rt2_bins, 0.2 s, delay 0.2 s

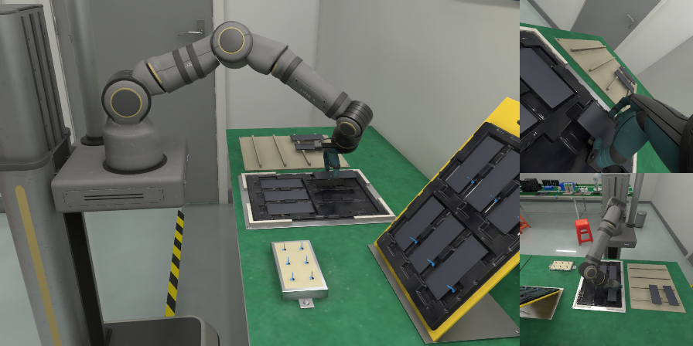R 545 9 21, 0 0 -100, 1 100 0, 26, tips 14 13 91, 13 67 92, 6 37 53. Base. Camera 242 -985 497, 11 90 -42, 99 -11 1

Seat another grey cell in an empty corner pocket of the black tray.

0 128 128 124 128 126 132 221 128 128 128 128 128 128 128 128 128 128 128 128
